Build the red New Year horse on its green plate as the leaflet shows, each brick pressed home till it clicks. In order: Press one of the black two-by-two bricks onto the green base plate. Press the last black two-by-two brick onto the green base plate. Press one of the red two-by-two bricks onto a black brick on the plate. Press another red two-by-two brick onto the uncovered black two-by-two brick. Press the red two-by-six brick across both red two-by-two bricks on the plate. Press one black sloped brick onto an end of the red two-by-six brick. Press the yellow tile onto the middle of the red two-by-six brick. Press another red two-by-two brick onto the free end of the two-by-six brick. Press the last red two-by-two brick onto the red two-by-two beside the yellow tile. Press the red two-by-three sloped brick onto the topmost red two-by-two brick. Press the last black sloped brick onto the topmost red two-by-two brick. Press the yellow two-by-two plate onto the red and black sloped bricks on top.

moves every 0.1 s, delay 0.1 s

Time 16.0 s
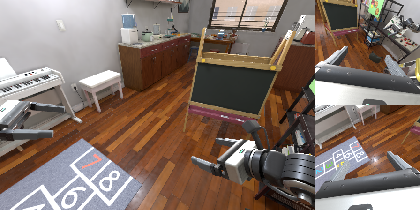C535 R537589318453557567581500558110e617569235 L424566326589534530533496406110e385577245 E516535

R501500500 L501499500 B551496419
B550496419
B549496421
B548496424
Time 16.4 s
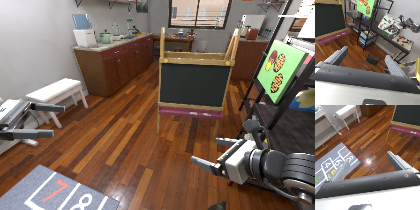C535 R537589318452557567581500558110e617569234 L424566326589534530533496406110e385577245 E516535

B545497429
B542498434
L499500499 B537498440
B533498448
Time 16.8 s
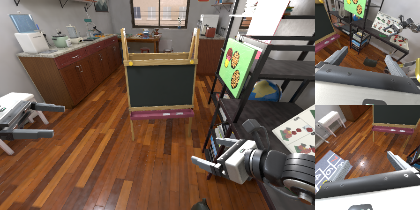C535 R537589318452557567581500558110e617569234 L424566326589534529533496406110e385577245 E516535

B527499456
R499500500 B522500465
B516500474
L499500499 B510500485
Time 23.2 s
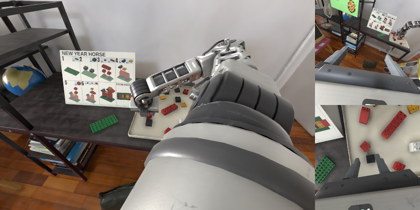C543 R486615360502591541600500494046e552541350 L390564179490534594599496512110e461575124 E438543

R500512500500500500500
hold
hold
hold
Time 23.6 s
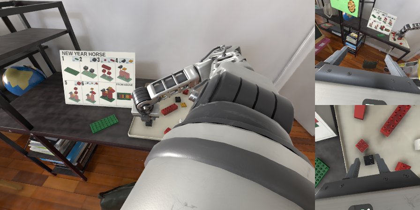C543 R487622361503591540600500492046e551545350 L390564179490534594599496512110e461575124 E438543

R500503498500501500500
R501508496
R501512497
R500513499
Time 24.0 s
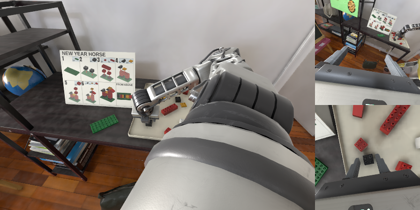C543 R487624360504591540600500491046e551546350 L390564179490534594599496512110e461575124 E438543

R500511500
R500508500
R500504500
hold
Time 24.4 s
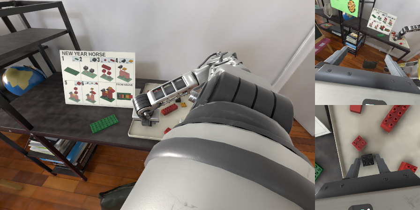C543 R487628360504591540600500491046e550549349 L390564179490534594599496512110e461575124 E438543

hold
R500500500500500500460
R500500500500500500460
R500500500500500500469
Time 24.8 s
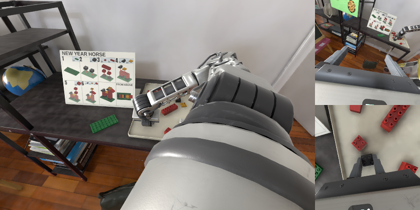C543 R487628360504591540600500491030e550550349 L390564179490534594599496512110e461575124 E438543

hold
R500499500
R499492500
R498484500
R492477500500498500500
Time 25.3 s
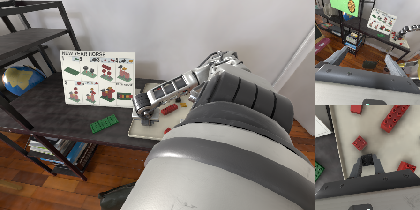C543 R487626359504591541600500491030e551549349 L390564179490534594599496512110e461575124 E438543

R482476499500495500500
R465482499500489500500e483518502
R449491498500484500500e470533501
R436498498500481500500e458540499
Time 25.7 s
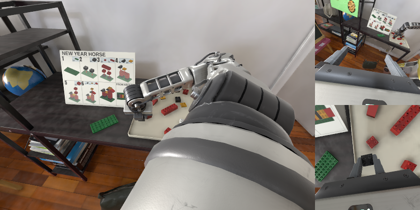C543 R476617359499591541600500503030e548550350 L390564179490534594599496512110e461575124 E438543

R429501498500479500500
R426502497500477500500
R427503497501477501500
R432505497501479501500
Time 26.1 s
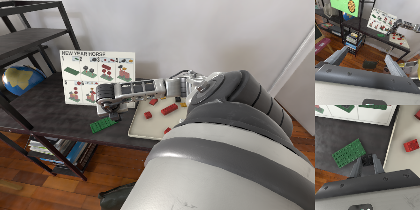C543 R446618358487592538594499534030e527566349 L390564179490534594599496512110e461575124 E438543

R440507497500482501500
R457511498500487501500
R474514499500492501500
R488514500500496501500
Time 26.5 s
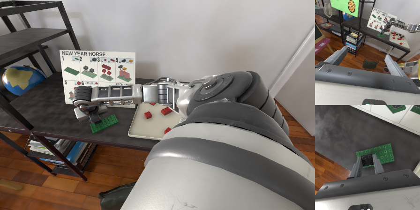C543 R424621356479592534584499554030e508571345 L390564179490534594599496512110e461575124 E438543

R497510500
hold
hold
hold
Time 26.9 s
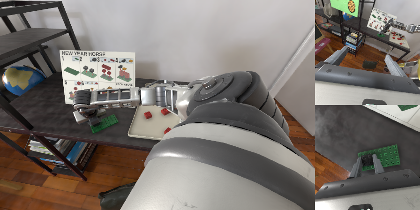C543 R422624356477591533583500556030e506572343 L390564179490534594599496512110e461575124 E438543

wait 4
R501501499
R502502498
R502502498
R501502499
R501502499
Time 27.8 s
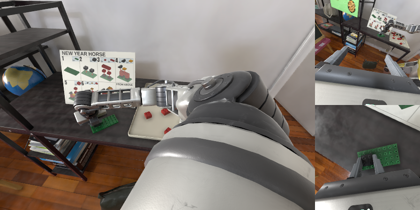C543 R423625356477591533583500556030e507572343 L390564179490534594599496512110e461575124 E438543

R501503499
R500504500
R500505500
R500505500
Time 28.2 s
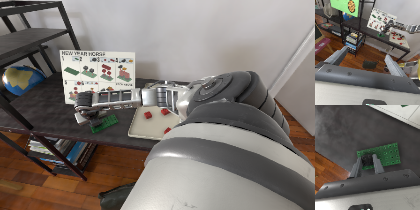C543 R423626356477591533583500556030e507573343 L390564179490534594599496512110e461575124 E438543

R500508500
R500511500499500499500
R500513500
hold
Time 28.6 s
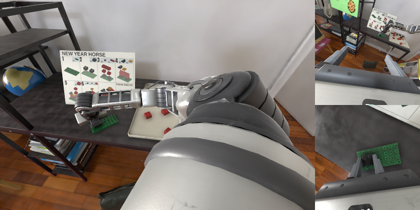C543 R422627356477591533583500556030e507573343 L390564180490533594599496512110e460575124 E438543

R501509500
hold
hold
R501505500
R500501500500500499516
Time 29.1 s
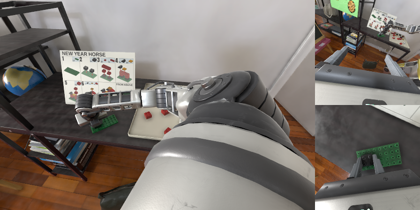C543 R422628356477591534583500556030e507573343 L390564179490533594599496512110e461575124 E438543

hold
R500500500
hold
R500498501
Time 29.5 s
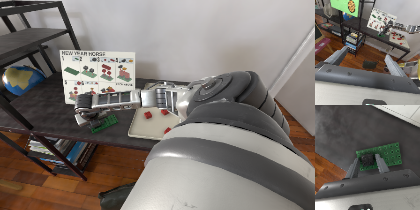C543 R422628356477591534583500556046e507573343 L390564179490534594599496512110e461575124 E438543

R500493501
R501485501
R506475503
R513469506500501500500
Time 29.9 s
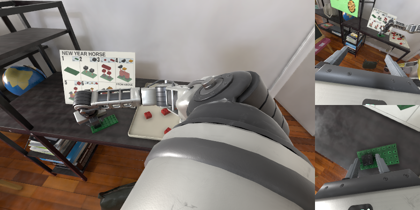C543 R423623356477591534583500556046e507572343 L390564179490534594599496512110e461575124 E438543

R529471514500504500500
R544479521500506500500
R555487526500507500500
R559491528500507500500
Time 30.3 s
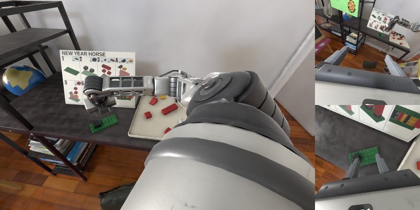C543 R437612363479591536586500551046e518566349 L390564179490534594599496512110e461575124 E438543

R562493529500508500500
R562495530500508500500
R562497530500508500500
R562497529500508500500
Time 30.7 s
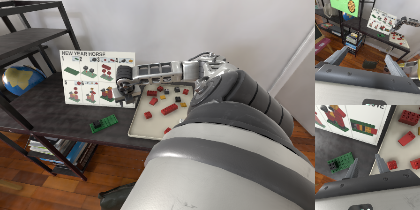C543 R464609376483591538591500541046e542552352 L390564179490534594599496512110e461575124 E438543

R563497529501509500500
R563498529501509500500
R563500529501509500500e518449486
R564501529502509500500
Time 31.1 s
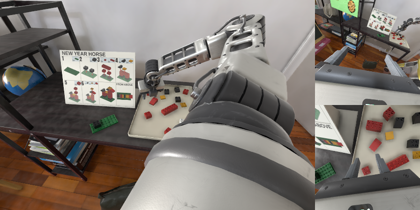C543 R490609388488591541596500529046e556526349 L390564179490534594599496512110e461575124 E438543

R564502529502509500500
R562505528502509500500
R555510525502508500500
R547515520502507500500
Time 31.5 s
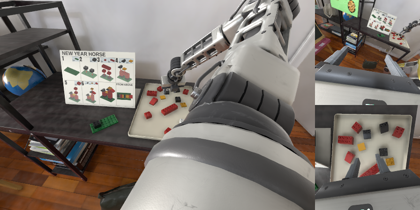C543 R517610400493589545599500516046e561512343 L390564179490534594599496512110e461575124 E438543

R531521513502505500500
R516525507
R505520502
R501511501
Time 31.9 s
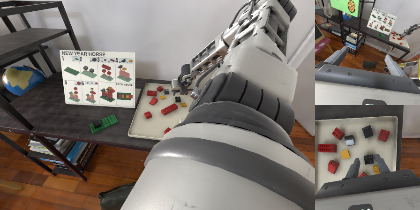C543 R529619405495588547599500510046e561514344 L390564179490534594599496512110e461575124 E438543

R500504500
hold
hold
R499508500500503500500
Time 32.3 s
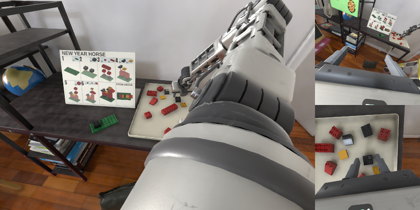C543 R529621405495588547599500510046e561517345 L390564179490534594599496512110e461575124 E438543

R498515500500504500500
R499516500
R500511500500501500500
R500506500
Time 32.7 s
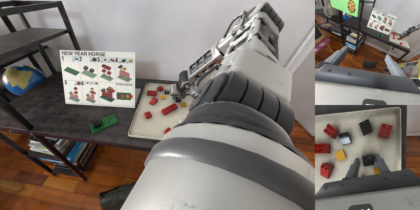C543 R528626405497588547600500506046e560521346 L390564179490534594599496512110e461575124 E438543

hold
R501500500
hold
R500500500500500500460
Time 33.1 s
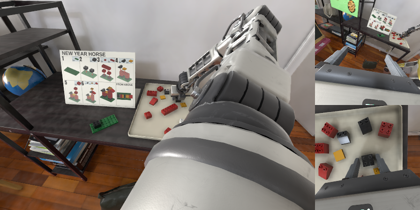C543 R528628405497588547600500506046e560522346 L390564179490534594599496512110e461575124 E438543

R500500500500500500460
R500500500500500500469
hold
R500498500
R500492500
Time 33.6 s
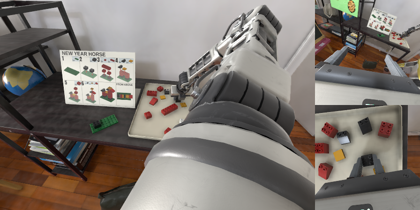C543 R528628405497588547600500506030e560522346 L390564179490534594599496512110e461575124 E438543

R498484499
R489479495500498500500
R478479491500496500500
R461485484500494500500
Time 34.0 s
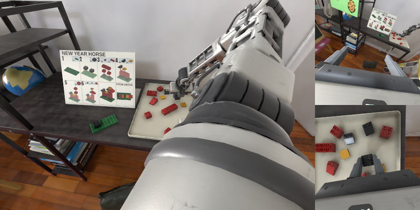C543 R525620404496588547600500508030e560518345 L390564179490534594599496512110e461575124 E438543

R446492478500491500500
R437497473500490500500
R434499472500489500500
R433501472500489500500
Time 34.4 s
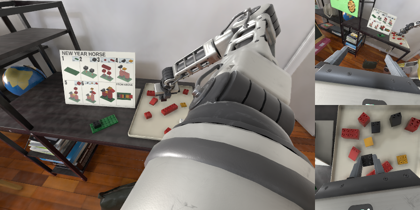C543 R502617394491588546598500521030e560521346 L390564179490534594599496512110e461575124 E438543

R433501472500489500500
R434501472500489500500
R434501471500489501500
R434502471500489501500
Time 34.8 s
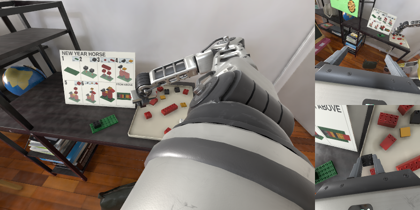C543 R474617382483588544593500537030e551539351 L390564179490534594599496512110e461575124 E438543

R434502472500489500500
R437503473500489500500
R442505475500490500500
R456510480500492500500
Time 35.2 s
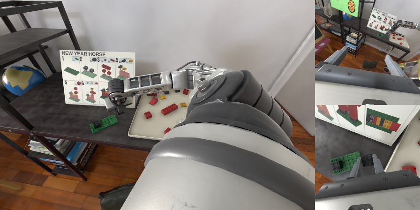C543 R446619370476588540586500551030e533559351 L390564179490534594599496512110e461575124 E438543

R472513487500495501500
R487512494
R496509498
R500505500500500500500
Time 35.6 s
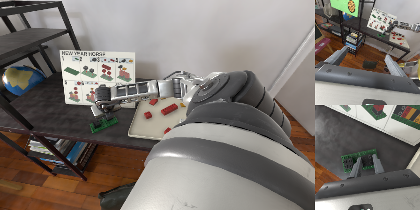C543 R436623365474588539583500556030e522566349 L390564179490534594599496512110e461575124 E438543

hold
R501500500
hold
hold
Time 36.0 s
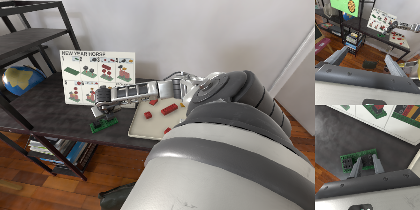C543 R436624365474588539583500556030e522567348 L390564179490534594599496512110e461575124 E438543

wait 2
R499501500
R499502500500501500500
R499503500
R500504500
R500504500
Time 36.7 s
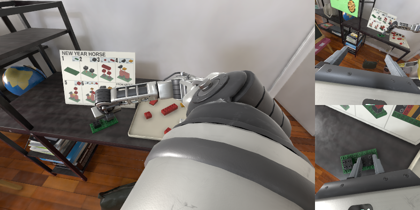C543 R436625365474588539583500555030e521567348 L390564179490534594599496512110e461575124 E438543

R500504501
R500505501e499498501
R500506500
R500509500499500499500
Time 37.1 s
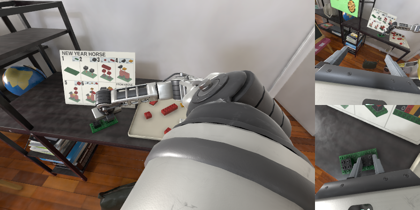C543 R435626365474588539583500555030e521567348 L390564179490534594599496512110e461575124 E438543

R501511500
R501509500499500499500
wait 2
R500504500
R500501500500500500516
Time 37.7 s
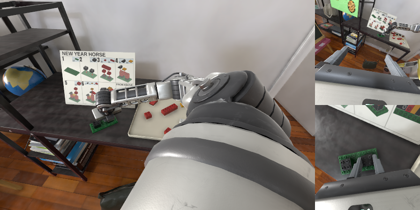C543 R435627365474588539583500555030e520567349 L390564180490533594599496512110e461575124 E438543

R500500500
hold
hold
R500498500
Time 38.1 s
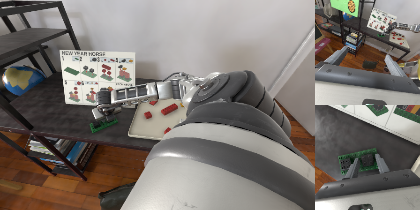C543 R435627365474588539583500555046e521567348 L390564179490534594599496512110e461575124 E438543

R500492500
R501483500
R505474501
R513470502500501500500
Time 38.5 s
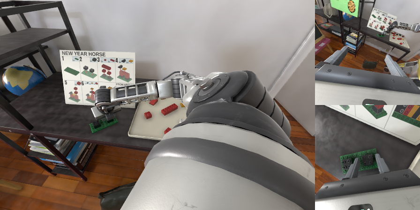C543 R435624365474588539583500555046e521566349 L390564179490534594599496512110e461575124 E438543

R530478505500502500500
R547489507500503500500
R560499509500503500500
R567504510500504500500
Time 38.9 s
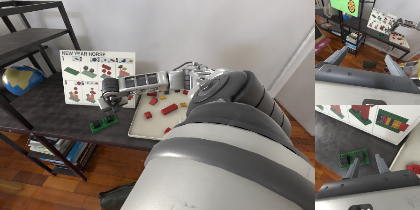C543 R448614367475588540585500553046e533558352 L390564179490534594599496512110e461575124 E438543

R568507510500504500500
R564508509499504499500
R549511507499503499500
R531514505500502500500
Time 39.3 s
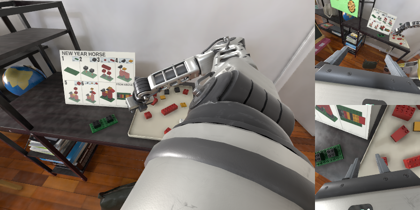C543 R476617371477588541587500548046e553537350 L390564179490534594599496512110e461575124 E438543

R515513502
R506509501
R501505500
hold
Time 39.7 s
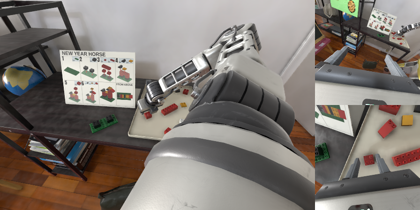C543 R484621372478588542588500547046e556531349 L390564179490534594599496512110e461575124 E438543

hold
hold
R500508500
R500516501
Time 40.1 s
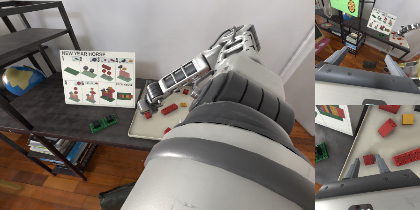C543 R484622372478588542588500547046e555532349 L390564179490534594599496512110e461575124 E438543

R501517501
R500512500
R500506500
hold
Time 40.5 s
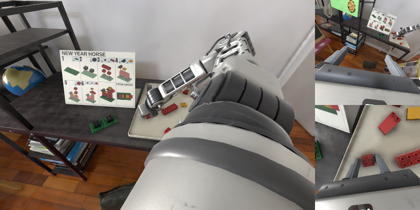C543 R484629372478588541588500547046e554536350 L390564179490534594599496512110e461575124 E438543

hold
hold
R500500500500500500460
R500500500500500500460
R500500500500500500461
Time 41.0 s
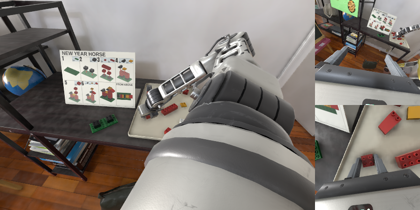C543 R484629373478588542588500547030e554537350 L390564179490534594599496512110e461575124 E438543

hold
R500496500
R500488500
R495480499
R486476496
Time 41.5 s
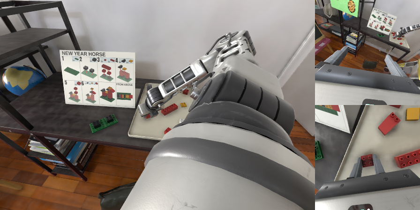C543 R484626372478588542588500547030e555535350 L390564179490534594599496512110e461575124 E438543

R470478492500498500500
R452484488500497500500
R440490485500497500500e464549507
R434493483500497500500e452553504
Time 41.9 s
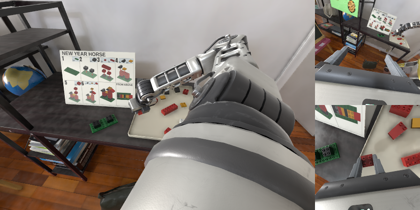C543 R472618369477588541587500549030e551541351 L390564179490534594599496512110e461575124 E438543

R431494483500497500500e444549500
R432495482500497500500e438541495
R434496483501497500500e439530492
R440499484500497500500
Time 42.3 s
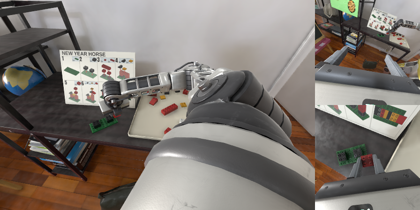C543 R444615362476589540585500552030e528561351 L390564179490534594599496512110e461575124 E438543

R453505487500498501500
R471512492
R486515496500499501500
R495512499
